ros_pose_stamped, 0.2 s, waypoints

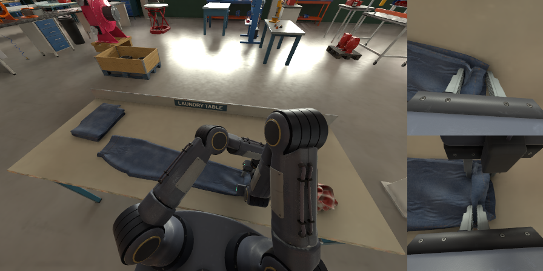R 345 -146 858, 44 -1 -90, 0 -100 1, 7. L 435 -166 836, -5 13 -99, 0 -99 -13, 45. Base. Head 11 49. Camera 50 15 1583, 64 13 -75, 20 -98 0
right_pose: {position: {x: 0.3446, y: -0.1462, z: 0.8581}, orientation: {x: 0.974, y: -0.001, z: 0.227, w: 0.003}}
right_gripper: {position: 0.0074}
left_pose: {position: {x: 0.4350, y: -0.1663, z: 0.8364}, orientation: {x: -0.998, y: -0.001, z: 0.023, w: 0.063}}
left_gripper: {position: 0.0450}
base: {forward: 0.0000, left: 0.0000, turn_left: 0.000}
head: {pan: 0.200, tilt: 0.851}

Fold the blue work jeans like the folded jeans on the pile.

right_pose: {position: {x: 0.3445, y: -0.1464, z: 0.8583}, orientation: {x: 0.974, y: -0.001, z: 0.227, w: 0.003}}
right_gripper: {position: 0.0047}
left_pose: {position: {x: 0.4340, y: -0.1626, z: 0.8336}, orientation: {x: -0.997, y: -0.001, z: 0.025, w: 0.072}}
left_gripper: {position: 0.0390}
base: {forward: 0.0000, left: -0.0001, turn_left: 0.000}
